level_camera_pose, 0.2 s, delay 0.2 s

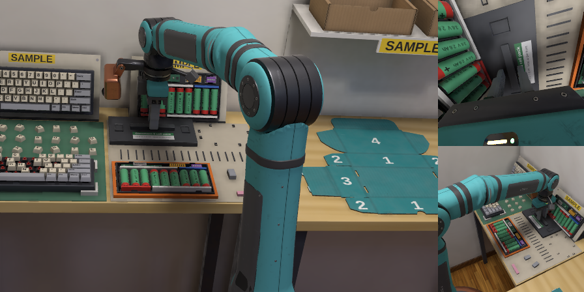R -55 881 1567, 0 100 0, 15 0 -99, 28. Camera 917, 6 51 86, 99 -12 0
R486720642500600500515500401028

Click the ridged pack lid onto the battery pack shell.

R486723642500600500515500401028
